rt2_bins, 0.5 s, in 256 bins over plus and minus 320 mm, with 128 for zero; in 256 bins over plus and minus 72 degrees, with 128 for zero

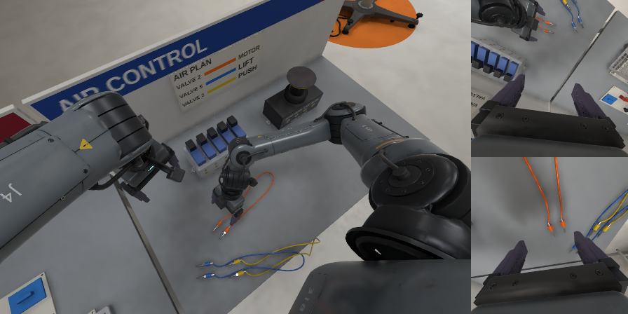R 332 -164 104, 1 34 -94, -98 21 6, 94. L 456 -86 396, 0 0 -100, 0 100 0, 94. Base. Camera 197 -50 896, 26 -35 -90, -80 -59 0

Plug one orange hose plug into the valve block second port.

0 128 140 127 128 123 142 0 128 128 128 128 128 128 0 128 128 128
